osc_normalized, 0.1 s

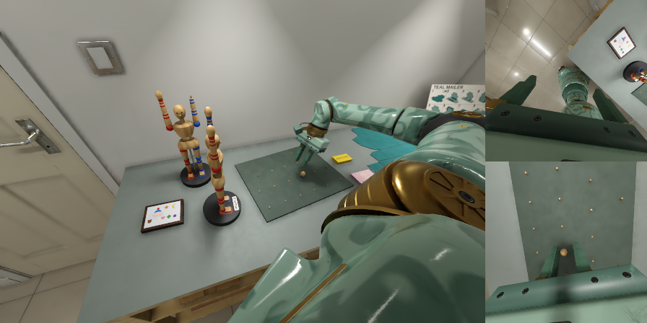R 312 -579 103, 7 26 -96, 97 -25 0, 26. L 417 200 381, 0 0 -100, 0 -100 0, 110. Base. Head -46 42. Camera 135 -60 551, 52 -53 -67, -72 -70 0

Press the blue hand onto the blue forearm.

[-0.029, -0.030, -0.053, -0.008, 0.000, 0.010, 0.52, 0.000, 0.000, 0.000, 0.000, 0.000, 0.000, -1.00, 0.000, 0.000, 0.000, 0.000, 0.000]
